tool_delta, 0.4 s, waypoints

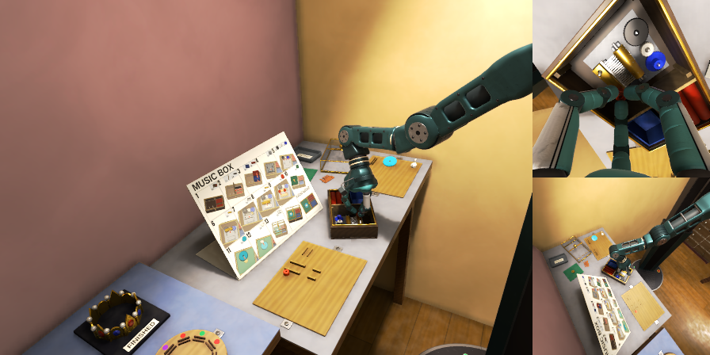R 227 691 978, -2 100 3, -23 -3 97, 10, tips 0 -13 151, 11 6 151, -12 7 151. Base. Camera 734, -5 48 87, 99 10 0

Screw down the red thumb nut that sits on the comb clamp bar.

R499499503500500602490t500511495i488492493m513493493 B500500500
